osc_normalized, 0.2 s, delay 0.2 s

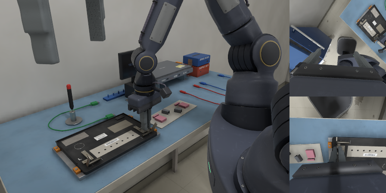R 374 -135 42, 0 0 -100, 48 88 0, 5. L 366 256 391, 0 0 -100, 0 -100 0, 110. Base. Camera 230 501 435, 20 -89 -40, -98 -21 -2

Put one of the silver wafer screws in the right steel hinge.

[-0.003, -0.008, 0.000, 0.001, 0.000, -0.395, 1.00, 0.000, 0.000, 0.000, 0.000, 0.000, 0.000, -1.00, 0.000, 0.000, 0.000]
